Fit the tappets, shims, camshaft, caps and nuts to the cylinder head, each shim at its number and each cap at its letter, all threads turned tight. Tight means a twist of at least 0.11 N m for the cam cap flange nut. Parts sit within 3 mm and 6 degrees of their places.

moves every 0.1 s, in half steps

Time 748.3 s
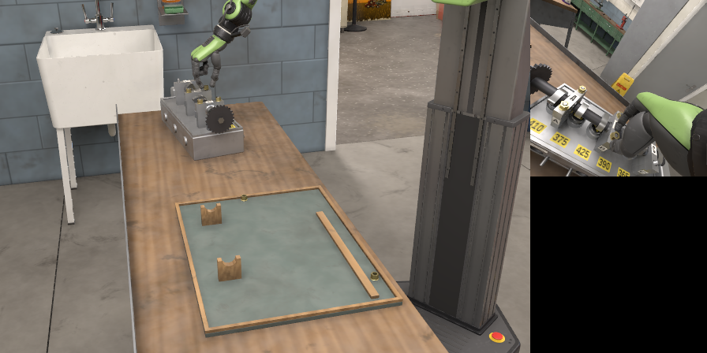C526 R454635694499600503406500466008t513531625i519563626m507545570r489542562e517529719

Rt491507500i509494500
Rt497507499i503493499
Rt503509499i497492498
Rt507509499i495491498
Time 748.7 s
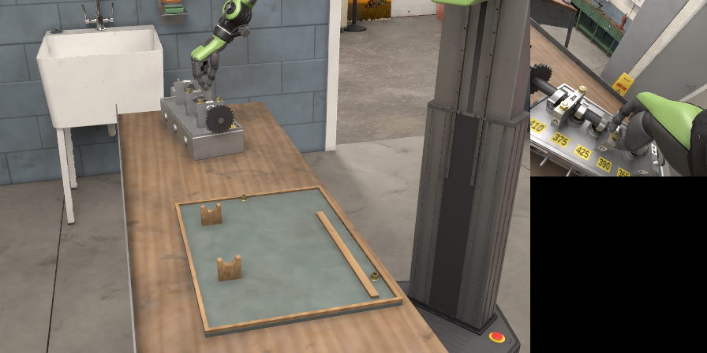C526 R454635694499600503406500466000t505538624i527557625m507545570r489542562e517529719

Rt508505500i496494499
hold
Rt507504499i497495498
Rt508505498i497495497
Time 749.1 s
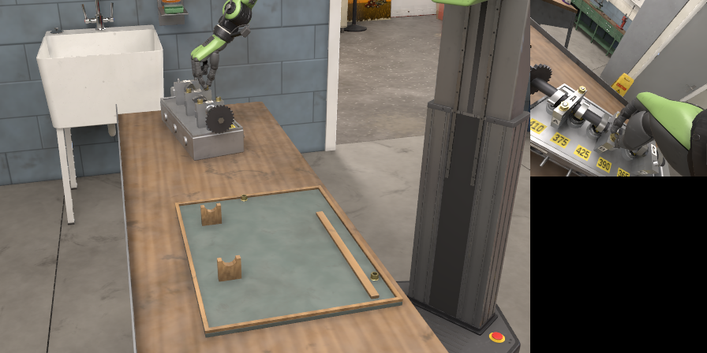C526 R453635694499600503406500466000t507539625i523556626m507545570r489542562e517529719

Rt508505498i496495497
Rt509506498i496494497
Rt509506498i496494498
hold
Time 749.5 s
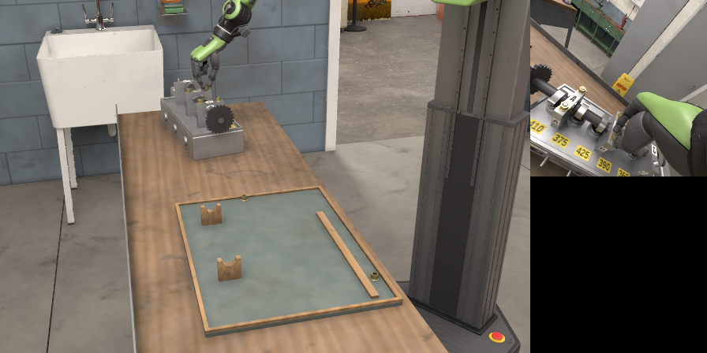C526 R453635694499600503406500466000t511537624i518559626m507545570r489542562e517529719

Rt507508497
Rt504499500i499500500
Rt503496500i499502500
Rt502494500i498504499
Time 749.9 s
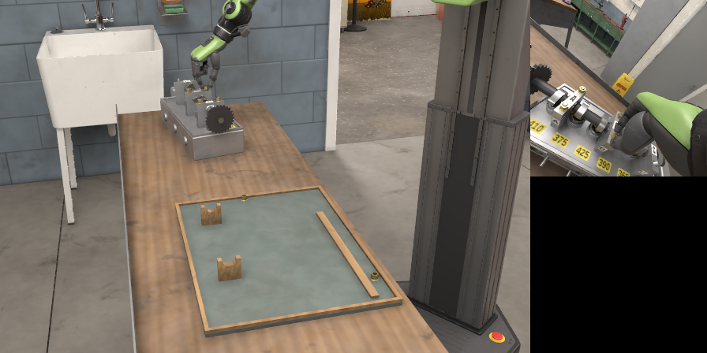C526 R453635694499600503406500466003t516535624i516561626m507545570r489542562e517529719

Rt498496500i501502499
Rt493499500i506500500
Rt489503500i510497500
Rt489505500i510495500
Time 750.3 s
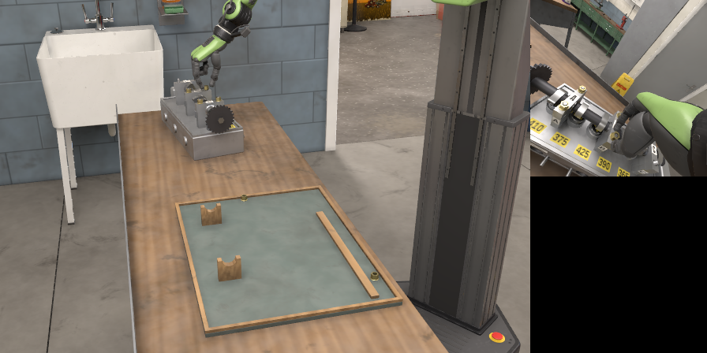C526 R454635694499600503406500466006t510532624i521563626m507545570r489542562e517529719

Rt494506499i506494499
Rt501508499i500493499
Rt506509499i496491498
Rt507509499i495491498
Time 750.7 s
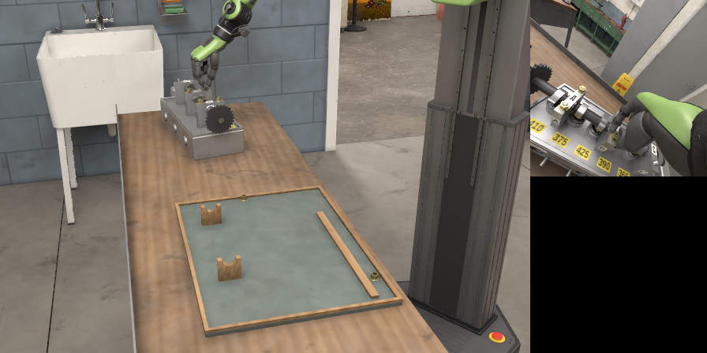C526 R454635694499600503406500466000t506540624i526555625m507545570r489542562e517529719

Rt507505500i496495499
hold
Rt508504499i497496498
Rt509505498i497495497
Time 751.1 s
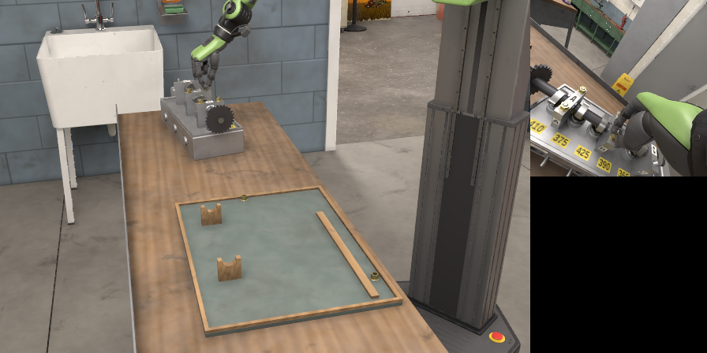C526 R454635694499600503406500466000t507539624i523556626m507545570r489542562e517529719

Rt509505498i496495497
Rt509506497i496494497
Rt508507498i496493498
Rt507507498
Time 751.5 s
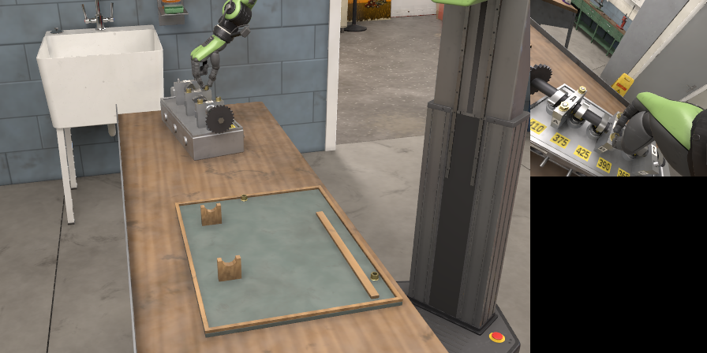C526 R453635694499600503406500466000t512537624i517559626m507545570r489542562e517529719

Rt506508498
Rt503497500i500501500
Rt502494500i500504499
Rt500494500
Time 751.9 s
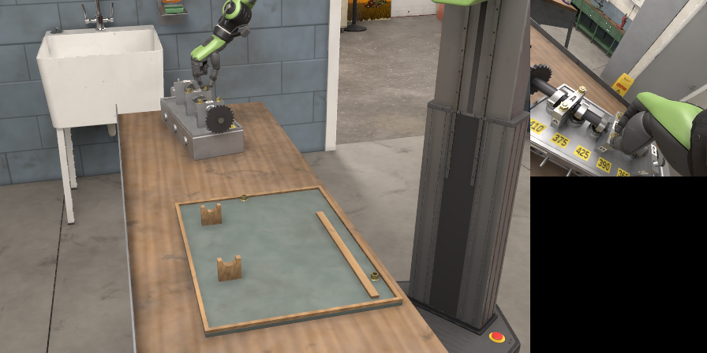C526 R453635694499600503406500466004t516535624i516562626m507545570r489542562e517529719

Rt495497500i504502499
Rt490501500i509498500
Rt488505500i511495500
Rt492507500i508494500
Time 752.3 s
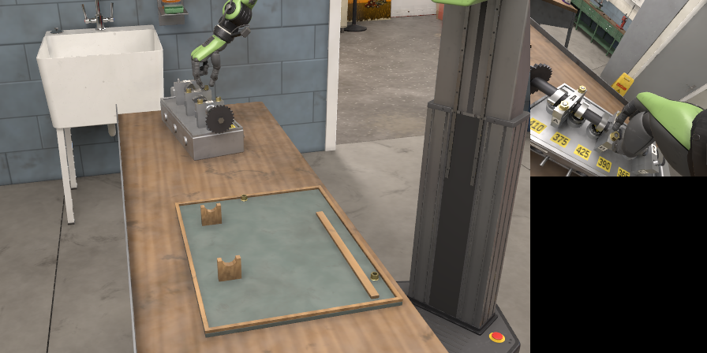C526 R454635694499600503406500466005t508533624i524561625m507545570r489542562e517529719

Rt498508499i502493499
Rt505509499i497492499
Rt507509499i495491498
Rt507505500i496495499
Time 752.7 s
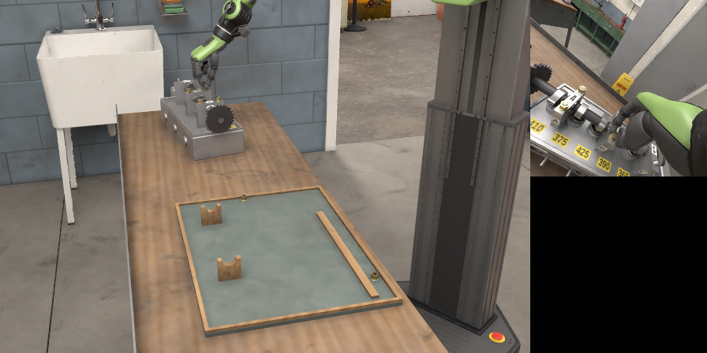C526 R454635694499600503406500466000t506540624i525555625m507545570r489542562e517529719

Rt507504499
Rt508504499i497496498
Ri496495498
Rt509505498
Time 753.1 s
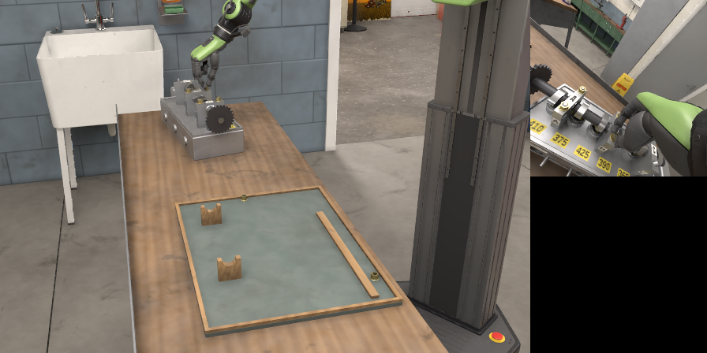C526 R453635694499600503406500466000t508539624i523556626m507545570r489542562e517529719

Ri496494497
Rt509506497i497493497
R502502501t508507498i497493497
hold
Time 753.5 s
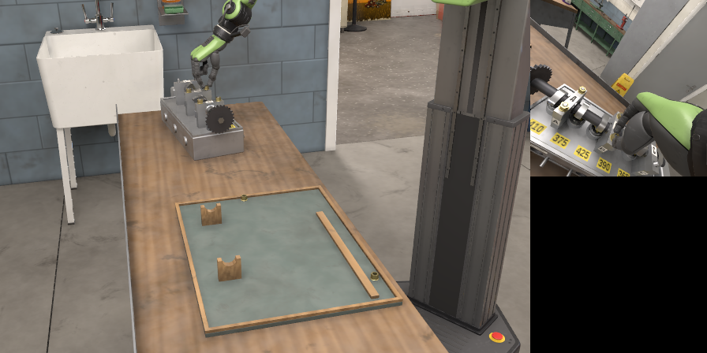C526 R453635694499600503406500466000t512537624i518559626m507545570r489542562e517529719

Rt504498500i499501500
Rt503495500i499503500
Rt502494500i499504500
Rt497496500i502502499
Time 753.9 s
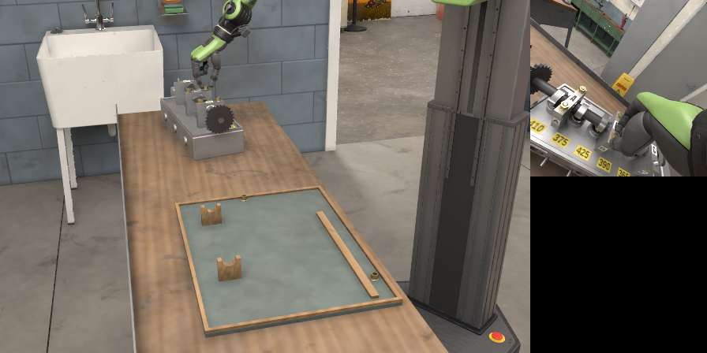C526 R454635694499600503406500466006t516533624i515562626m507545570r489542562e517529719

Rt492500500i508500500
Rt488504500i511497500
Rt489506500i510495500
Rt495507500i504493499
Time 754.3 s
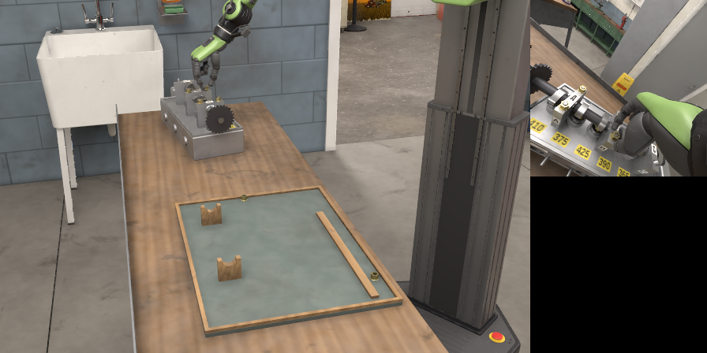C526 R454635694499600503406500466003t505535624i526561626m507545570r489542562e517529719

Rt503508500i499492499
Rt507509499i495491498
Rt509506499
Rt507504499
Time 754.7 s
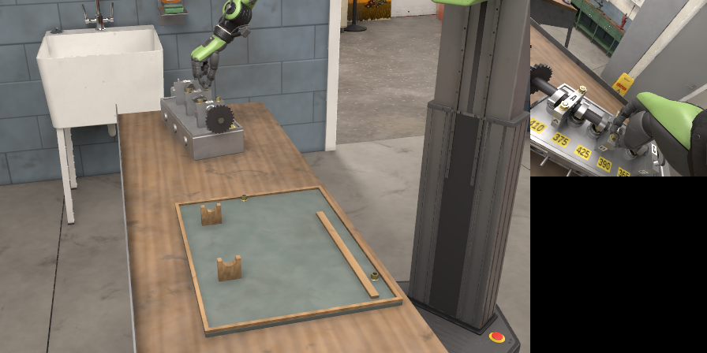C526 R454635694499600503406500466000t506540624i524555625m507545570r489542562e517529719

Rt507504499i497495498
Rt508504499i497495498
Ri496495498
Rt509505498i496494498
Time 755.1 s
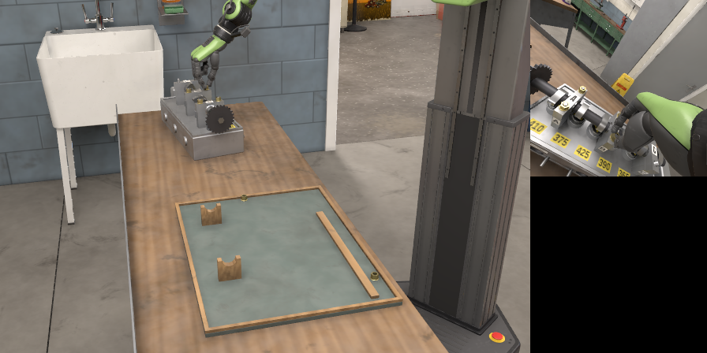C526 R454635694499600503406500466000t508539624i522557625m507545570r489542562e517529719

Rt509506497i496494497
Rt509507497i497493497
hold
Rt503499500i498500500
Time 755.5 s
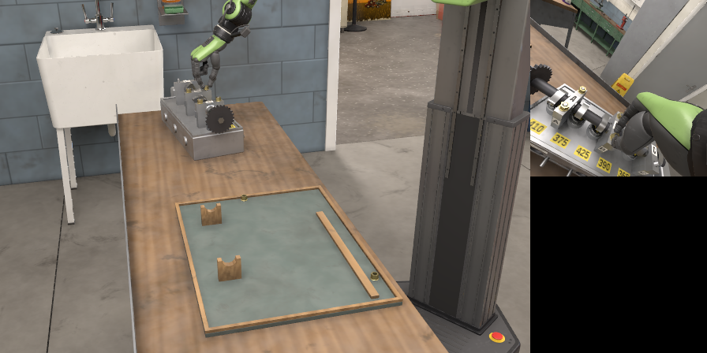C526 R453635694499600503406500466000t514537624i517560626m507545570r489542562e517529719

Rt502496501i499502500
Rt502494500i499504499
Rt500495500i501503499
Rt494498500i505501500
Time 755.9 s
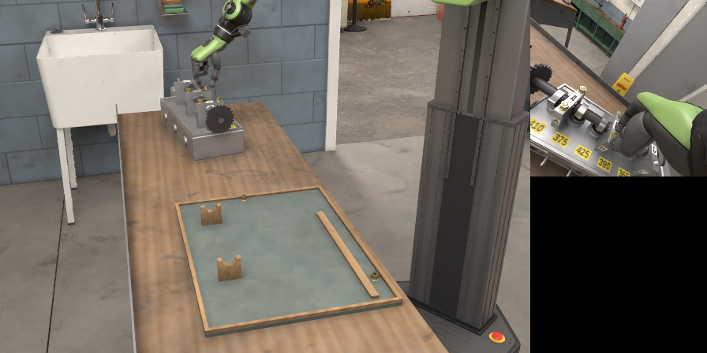C526 R454635694499600503406500466007t516532624i516563625m507545570r489542562e517529719

Rt489502500i509498500
Rt488505500i511495500
Rt493507500i507494500
Rt500508499i501493499
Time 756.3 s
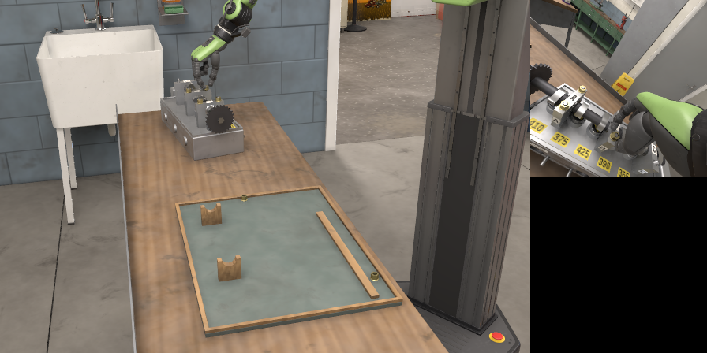C526 R454635694499600503406500466002t504535624i527560625m507545570r489542562e517529719

Rt506509499i496491498
Rt507509499i495491498
Rt507505500i496495499
hold
